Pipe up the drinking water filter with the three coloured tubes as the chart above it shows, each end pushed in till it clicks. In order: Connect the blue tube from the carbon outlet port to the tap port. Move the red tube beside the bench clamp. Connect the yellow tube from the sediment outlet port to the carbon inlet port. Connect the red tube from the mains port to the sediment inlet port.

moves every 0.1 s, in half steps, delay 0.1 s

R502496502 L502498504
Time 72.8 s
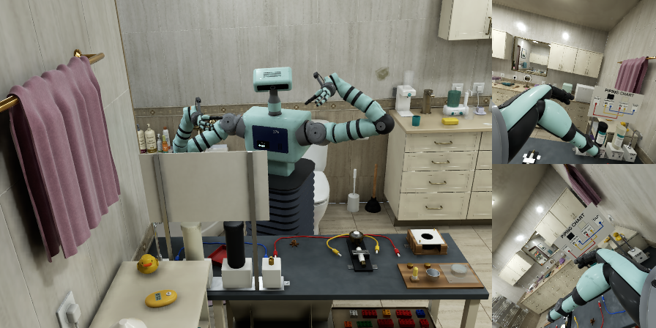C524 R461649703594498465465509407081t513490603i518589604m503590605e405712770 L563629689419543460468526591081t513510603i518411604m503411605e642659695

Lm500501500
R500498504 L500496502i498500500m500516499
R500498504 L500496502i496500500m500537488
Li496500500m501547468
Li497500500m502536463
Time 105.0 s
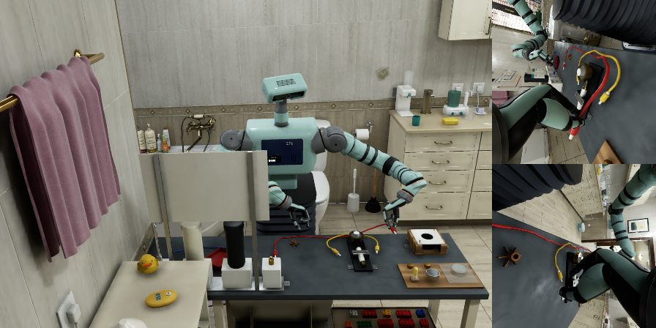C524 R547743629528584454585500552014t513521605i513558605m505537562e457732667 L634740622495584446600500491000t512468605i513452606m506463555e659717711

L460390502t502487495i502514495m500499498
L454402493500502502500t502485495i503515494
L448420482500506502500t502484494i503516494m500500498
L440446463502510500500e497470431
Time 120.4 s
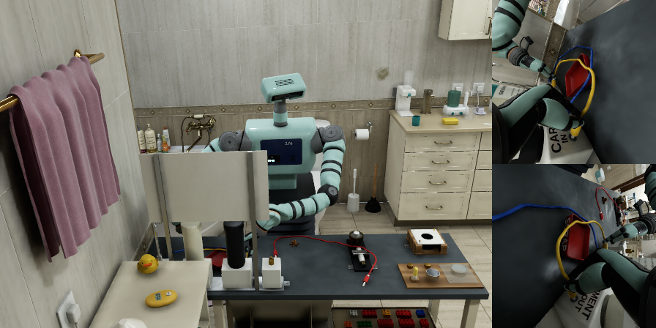C524 R433758607481589459597524506000t512531605i513547606m506537554e411713692 L486758603494594465598500482000t513469605i513453606m506463556e575717648

hold
hold
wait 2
R504500500t501511497i502490497m500500501 L502500498
R506504499t501512496 L500502496m500500501
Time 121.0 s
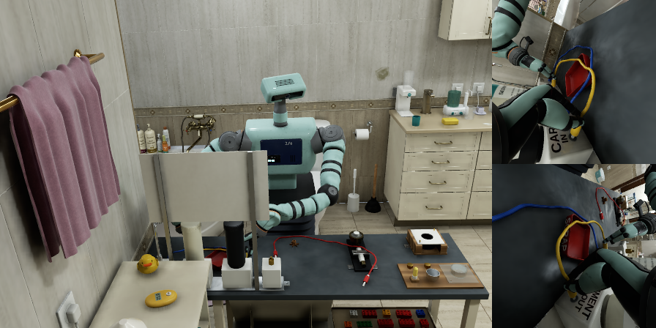C524 R433758607481589459597524506000t512531605i513547606m506537554e411713692 L486758603494594465598500482000t513468605i513453606m506463556e575717648

Ri502489496m500501500 L501504490498498500500
R502500498500502500500m500501499 L500504482498496500500i502513496
R503500492500504500500 L498502480500494500500
R504502484498506500500 L500502478500492500500
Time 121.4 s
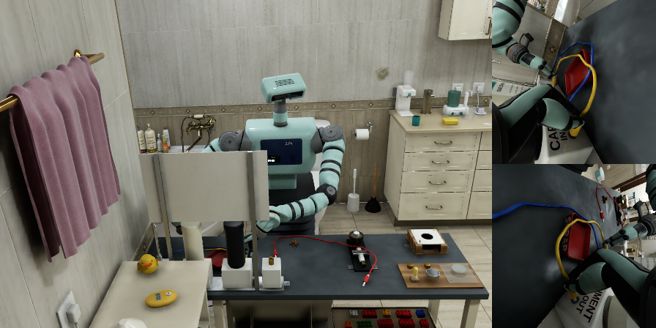C524 R434759606480589459597524505000t513532605i514547606m506538554e411714692 L486759601495593465599500484000t515469606i514454606m506463557e572716648

R505502476498506500500t501513496i502487496m500500499 L503504474t499488496i502513496
R505502470498506500500t501515495i502485495 L501504470t497486495i502513495m500500499
R503502468t501517494i502484494m500500499 L504506466t496489496i502511496
R502504466t500519493i502482493 L506508464
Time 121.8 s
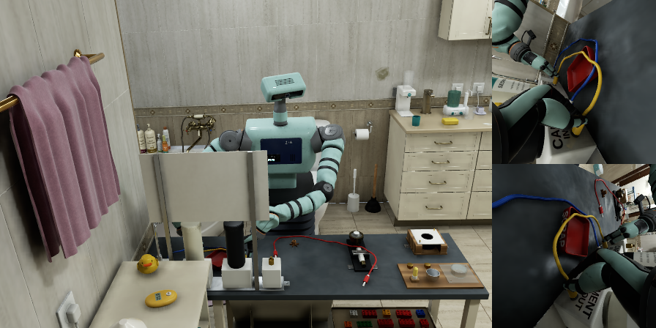C524 R434759604479589459597524501000t516532605i514548607m506538553e414715689 L485759599495593465599500486000t519470606i514456606m506463557e569714648

R502504466t499520492i503480491 L506510466
R499502468t498520492i502479491
R499500472 L507510489m500500501
R501502474 L508510503
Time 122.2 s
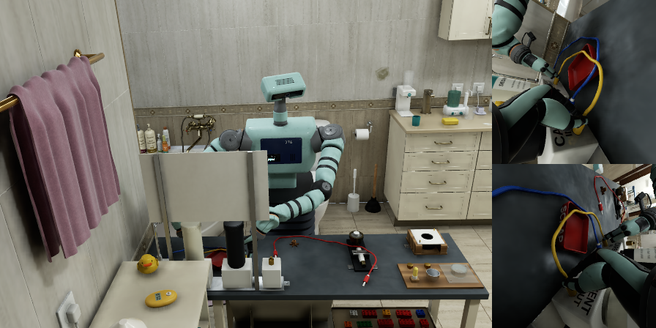C524 R434760602479589459597524501000t518533605i516548607m506538553e415715686 L485759598495593465599500486000t519471606i515456606m506463556e568713648

R501502490 L507510511
R503500506498502500500 L506508515
R502500514 L505506513
R504500521
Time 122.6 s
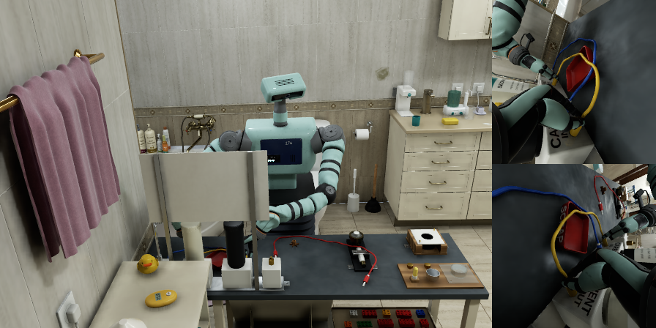C524 R434760602478589459597524501000t518533605i515548607m506538553e413715689 L486760600495593464599500486000t513469605i514456606m506463557e573717648

hold
R505496513
hold
hold
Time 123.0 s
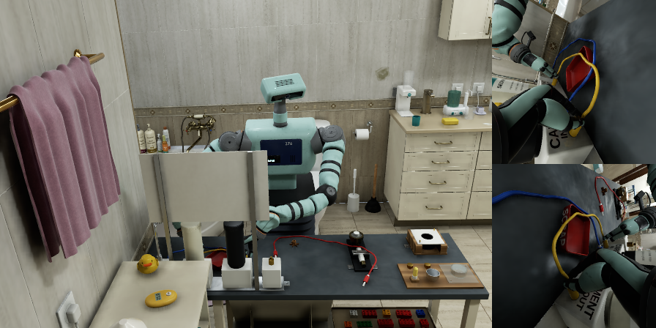C524 R434760604478589459597524500000t514534605i515546606m506538553e412715691 L486760600495593464599500486000t513469605i514456606m506463557e573717648

R502496504 L504498504t501490497i502509497
R500496502t500512495i501487494m500499502 L502496502t500494498i501504498m500501502
Rt499498498i499500498m500500505 Lt500504499i499494500m500501504
Rt499489499i498510499m500499508 L502498502t500510499i498485500m500500505
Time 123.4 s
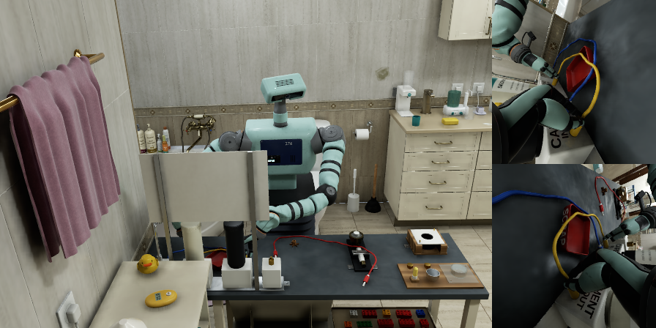C524 R434760604478589459597524500000t514533605i515547606m506537555e412715691 L486759600496593464599499486000t512469605i514455606m506464559e573716648

R502496502t499487500i498511499m500499507 Lt500511500
R502492502t499488500i498511499 L502494502i499490499
R504486502t500494500i499505500 L502486504t500504500i500497499
R503478506t500499500i500501500 L505474507t500501500
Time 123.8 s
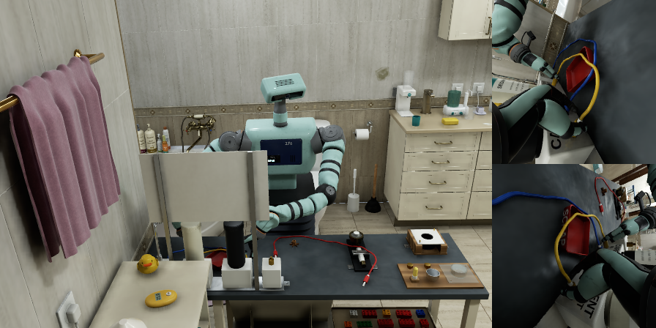C524 R434760604479589459597524500014t512521604i513558605m506536562e412715691 L485759600496593464599499486014t512479605i513442605m506463563e572716648

R506464515 L510460515
R515452526500500498500 L520450522498500500500
R534448536 L542450521496502502500
R556454540500500496500 L567458513496502502500
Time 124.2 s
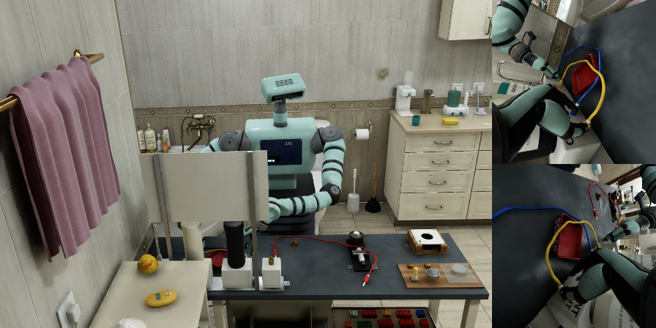C524 R437751609479589459597523500014t513521604i513558605m506536562e408710694 L490749603495593463599499486015t513480604i513442605m506463563e580716646

R583468535499500492500 L595474496494504501500
R604480529499500490500e511518495 L613486480492504501500
R614488528501498490500e518526486 L622496473492504501500
R616492526501498490500e522526478 L626498471492506501500
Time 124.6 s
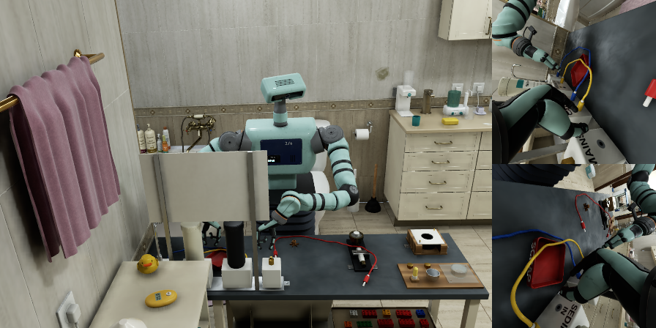C524 R458746615484590459598517500014t513521604i513558605m506536562e409712694 L513746600493590457599500484015t513480605i513442605m506463563e601718647

R618496527499500490500e529530473 L626498473492506501500
R618496529499500488500e535534470 L624498473492504501500
R616498528499498488500e542538466 L624500473492504501500
R616504526499498490500 L626500473492506501500
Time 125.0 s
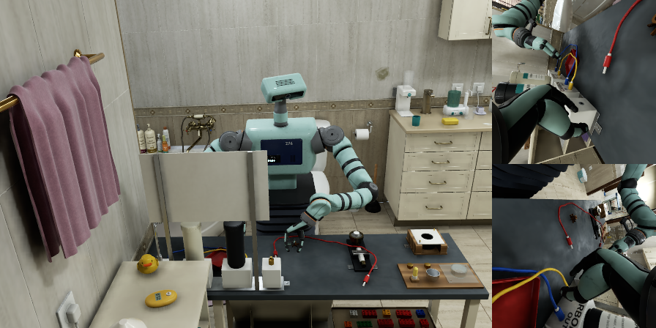C524 R484746621491590458600510500014t513521604i513558605m506536562e416719688 L539746594490587452598500480015t513480605i513442605m506463563e621718653

R616512524499500490500 L624500471492506501500
R612518524499500490500 L624500471492504501500
R598522523499500490500e564550485 L622502473492504501500
R582524521499500492500e559548494 L619506474490504501500
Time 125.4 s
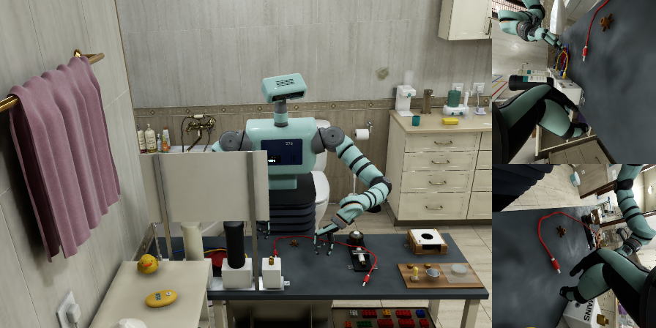C524 R508750625497591458600503500014t513521604i513558605m506536562e429729682 L566746587486583447597500475015t513480605i513442605m506463563e635716661

R557518516499498494500e542532498 L617512474490504501500
R535510512 L615518474492504503500
R515504506500500498500 L603518477492504501500
L586516481492502499500
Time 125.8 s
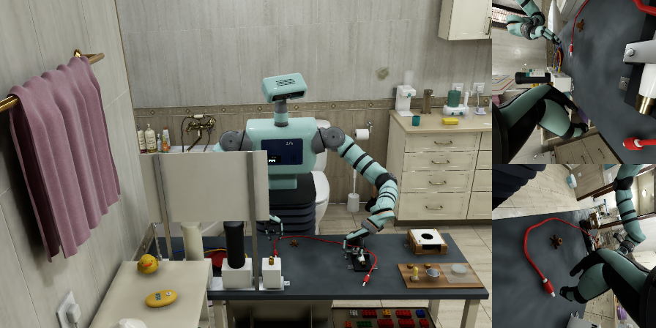C524 R517753628500591458600500500014t513521604i513558605m506536562e436734681 L591750581482579442596501472015t513480605i513442605m506463563e641716667

R498498502 L562510486494502499500
L537504492
L516500498
L504498500
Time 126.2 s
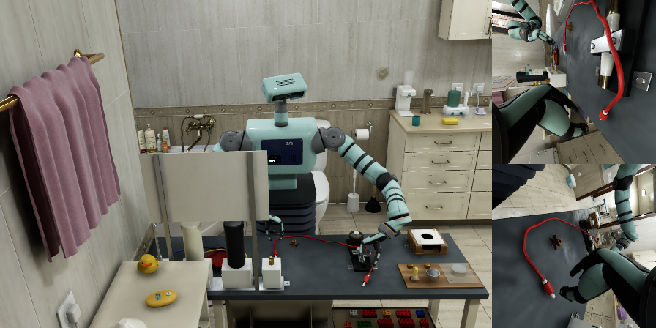C524 R517754628500591458600500500014t513521604i513558605m506536562e436734682 L601752578482578440596500471015t513480605i513442605m506463563e641716667

L500496502
hold
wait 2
R496498502 L496496502
L494496503
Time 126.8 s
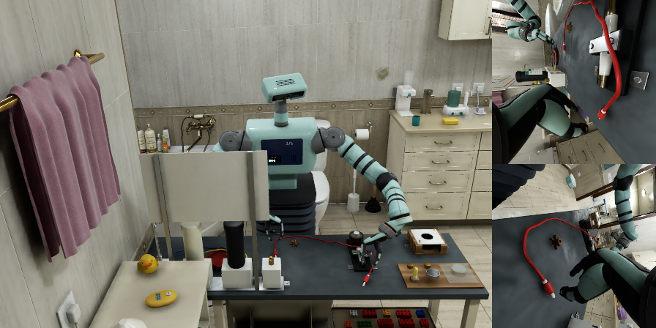C524 R517754628500591458600500500014t513521604i513558605m506536562e436734682 L601752578482578440596500471015t513480605i513442605m506463563e641716667

R496498504
R498498504
hold
hold
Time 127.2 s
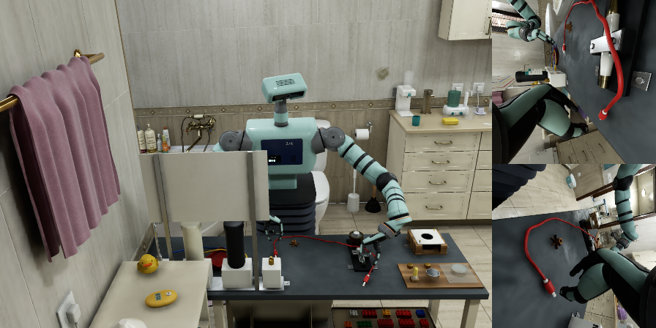C524 R517754628500591458600500500014t513521604i513558605m506536562e435734682 L601752578482578440596500471015t513480605i513442605m506463563e641716667

R498510502500498500500 L498508502498500502500
R496524504500494500500 L498522504494498501500
R496538504500492500500 L497536506492498501500
R498548504500494500500 L499546506492498501500
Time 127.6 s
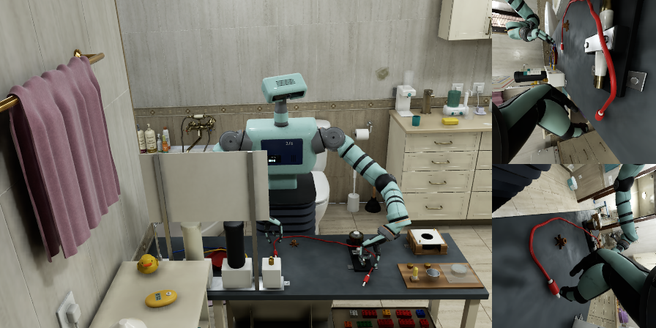C524 R516758628501591458600500503014t513521604i513558605m506536562e435734683 L601756578482576438596500472015t513480605i513442605m506463563e641718668

R498546504498496500500 L500542504496498502500
R498534502 L500534504
R500522502 L498522502
R500510502 L498510502
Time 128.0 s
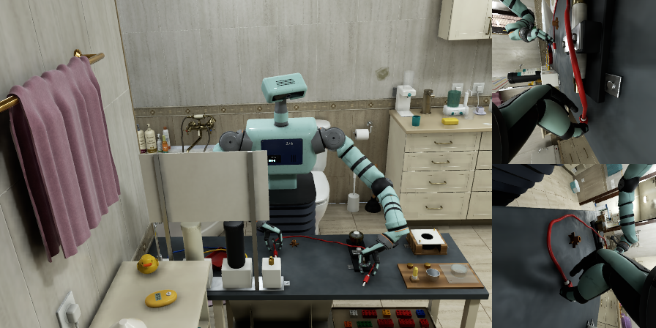C524 R516767628502591458600500506014t513521604i513558605m506536562e436737687 L601765579482574436596500473015t513480605i513442605m506463563e638723670

R498502502
L500498504
hold
hold
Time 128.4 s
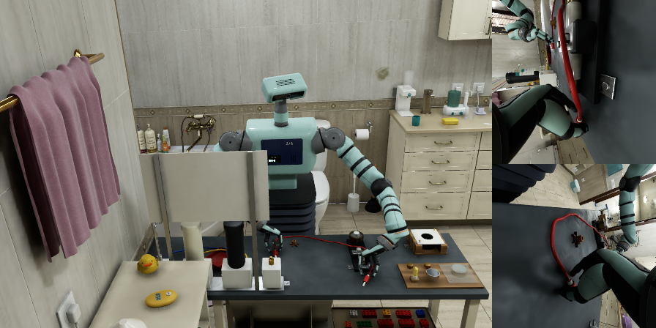C524 R516768628502590457600500506014t513521604i513558605m506536562e436738688 L601766579482574436596500473015t513480605i513442605m506463563e637724670

R502498502t500503500i500499500 L500496500t500497500i500501501
Rt500505500i500497500 L502496500t500494500i500503501
Rt500505500 Li500504500
R500496502t500504500i500497500 Lt500495500i500506500
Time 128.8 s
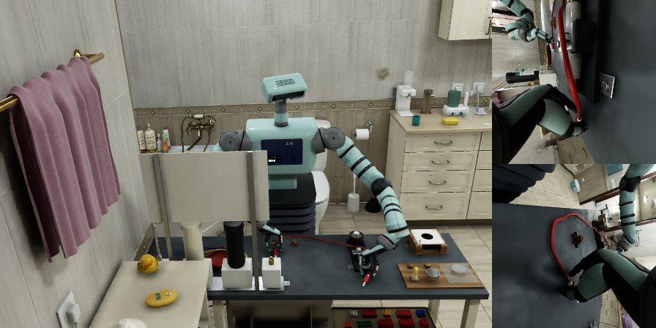C524 R517768628502590457600500506009t513525604i513556605m506536562e436738688 L601766579482574436596500473009t513475605i513444606m506463563e637723670

Rt500504500i500497500 Lt500496500i500506500
Rt500504500i500497500 Lt500496500i500505500
Rt500504500i500496500 Lt500496500i501506500
Rt500504500i500496500 Lt500495500i501507500
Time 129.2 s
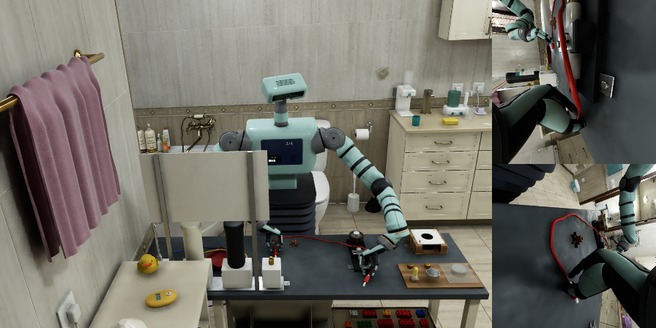C524 R517768628502590457600500506003t513529604i513553605m506536562e436738688 L601766579482574436596500473002t513471605i513450606m506463563e637723670

Rt500504500i500496500 Lt500495500i501506500
Rt500504500i500496500 Lt500494499
Ri501496500 Lt500495499i501507498
Rt500505499i500496499 Lt501490497i502512496m500500498
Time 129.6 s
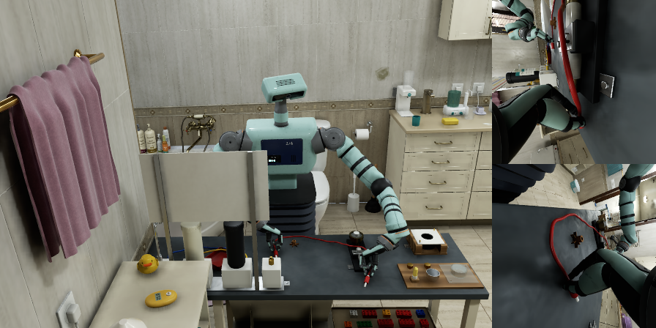C524 R517768628502590457600500506000t513532605i513550606m506536562e436738688 L601766579482574436596500473000t513470605i514453607m506463563e637723670

Rt501510497i502490497m500500498 Lt501487496i502515495m500500497
R498496502t501515495i502486495m500500497 L498494500
R496480504e500498496 L496480502m500500497
R496464504m500500497 L496464504t501488496i502512496m500500497
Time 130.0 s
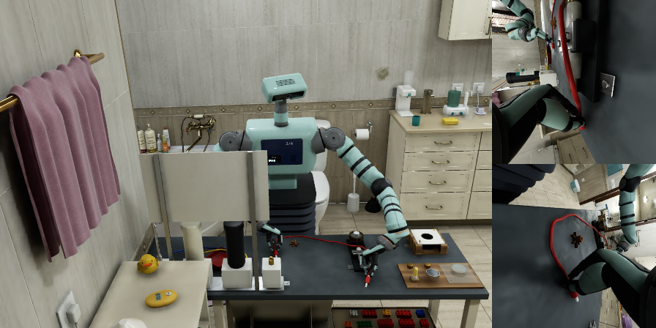C524 R516767628502590457600500506000t513533605i513549606m506536560e436738688 L601764579482574436596500473000t513470605i513454606m506463560e638723670

R498458502m500500497 L498456504t501489497i502511497
R500460502 L500456504m500500497
R500474502m500500497 L500472502
hold
